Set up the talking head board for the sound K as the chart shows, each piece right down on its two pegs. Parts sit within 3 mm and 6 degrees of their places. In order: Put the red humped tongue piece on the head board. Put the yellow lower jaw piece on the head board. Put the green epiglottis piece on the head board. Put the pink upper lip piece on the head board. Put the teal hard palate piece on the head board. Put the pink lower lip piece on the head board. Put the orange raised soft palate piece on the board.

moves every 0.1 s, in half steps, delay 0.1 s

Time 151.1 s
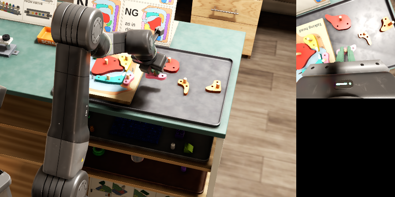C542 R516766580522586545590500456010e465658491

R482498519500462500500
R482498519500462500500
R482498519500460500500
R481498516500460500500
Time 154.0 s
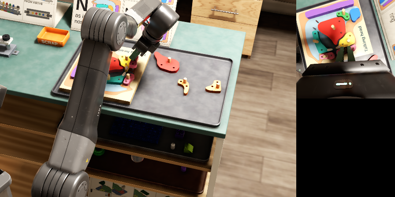C542 R495769603454586522543500590010e478678517

R501510498
R501512498
R501516498
R498516499
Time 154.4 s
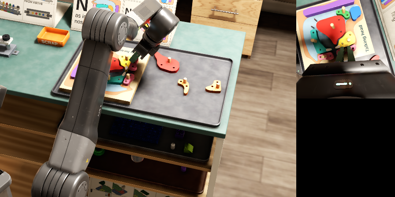C542 R495772602454586523543499590010e479679517

R498510499
hold
R501500498
R501500498
hold
R500500500500500500519
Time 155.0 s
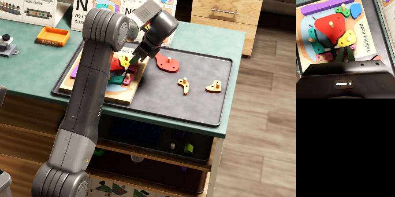C542 R495774602454586523543499590010e479680518

hold
hold
hold
R501496496
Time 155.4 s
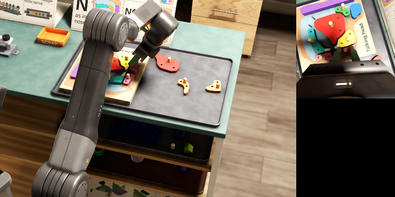C542 R495775603454586523543499590029e479680519

R509484493500502500500
R523476489500506500500
R547480483500512500500
R569490475500516500500
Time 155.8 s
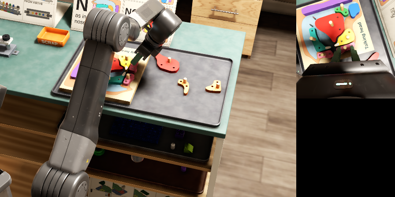C542 R499772601455586524546499589029e480679517

R589496469500520500500
R600498467500522500500
R605498465500524500500
R603498464500524500500
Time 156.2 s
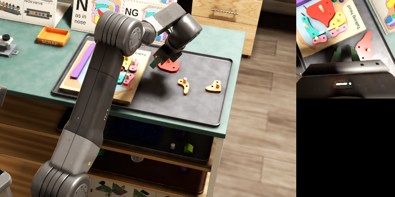C542 R518771595459586531559500581029e488678513

R603500464500524500500
R603500466500524500500
R603498466500524500500
R603498466501522498500
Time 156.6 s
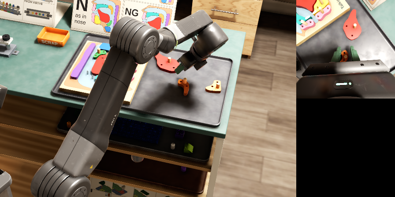C542 R538771589463586537571500571029e498681509

R603498466501522498500
R600498467500524500500
R586498470500520500500
R569502477498516499500
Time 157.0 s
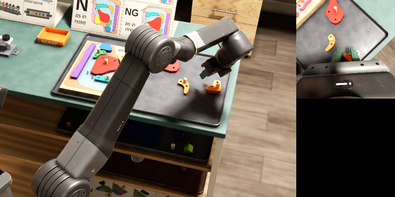C542 R563771581471585543583500556029e508685505

R542508484499510497500
R521516491501506498500
R508510496
hold
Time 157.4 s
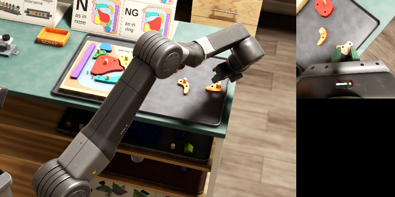C542 R571773578474586544586500550029e513688504

hold
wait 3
R496498500
hold
hold
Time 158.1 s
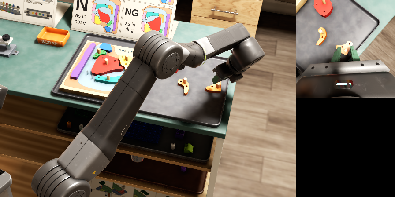C542 R571773578475586545587500550029e513688504

hold
R498514499
R498528499
R498528499
R499518497
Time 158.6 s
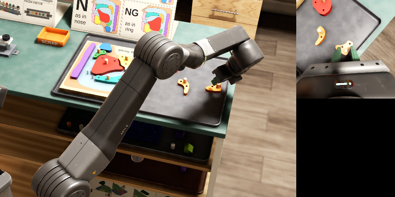C542 R571776578475586545587500550029e514689505

R499508497
hold
hold
R498498499500500500470
hold
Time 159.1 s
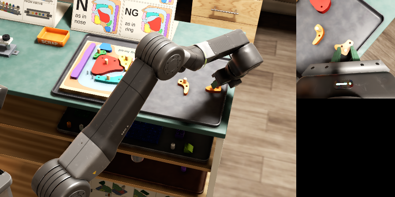C542 R571779578475586545587500550029e514690505

hold
hold
hold
hold
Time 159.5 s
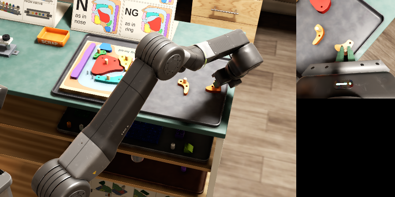C542 R571779578475586545587500550010e514690505

R498494499
R498478499
R494460500500502500500
R480446501500508500500
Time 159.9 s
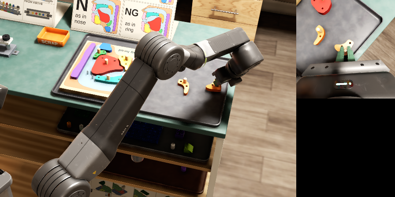C542 R571776578475586545587500550010e514690505

R463442503500514500500
R438448505500524500500
R419464506500532500500
R410478507500538500500
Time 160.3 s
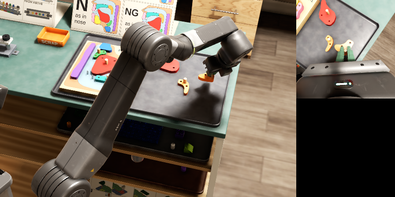C542 R562766579481586548593500537010e505679501

R408488506500538500500
R408496506498538499500
R410498507498538499500
R409498509500538500500
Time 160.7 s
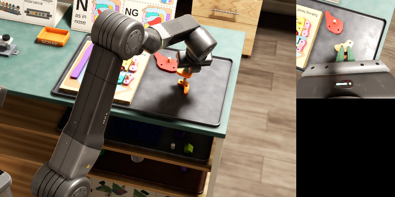C542 R542764581496586551600500509010e488667496

R408498506500538500500
R408498506500538500500
R408498506500540500500
R411498505500540500500
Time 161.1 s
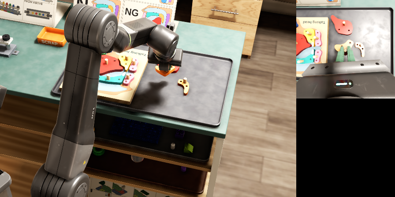C542 R522764582510586550598499481010e473660492

R411498505502540501500
R411498505502540501500
R409500504502538501500
R409500504500538500500
